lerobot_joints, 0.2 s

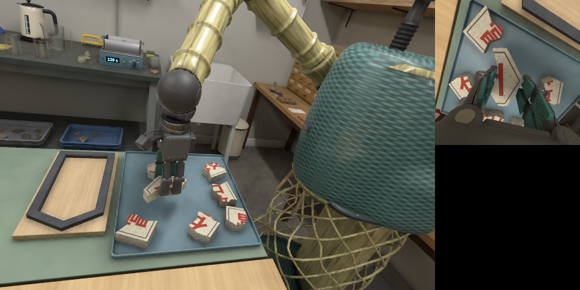R joints 122 -9 59 95 -55 -56 55, 589 294 913, 0 0 -100, 47 -88 0, 49. Torso joints 589. Camera 506 764 1306, -3 -87 -49, -98 -8 21
{"j1.pos": 122.2, "j2.pos": -8.8, "j3.pos": 58.6, "j4.pos": 94.8, "j5.pos": -54.7, "j6.pos": -56.5, "j7.pos": 55.2, "grip.pos": 44, "t1.pos": 588.6}

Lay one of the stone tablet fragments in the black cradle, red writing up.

{"j1.pos": 118.0, "j2.pos": -8.2, "j3.pos": 61.4, "j4.pos": 90.0, "j5.pos": -58.1, "j6.pos": -61.2, "j7.pos": 34.4, "grip.pos": 32, "t1.pos": 588.9}
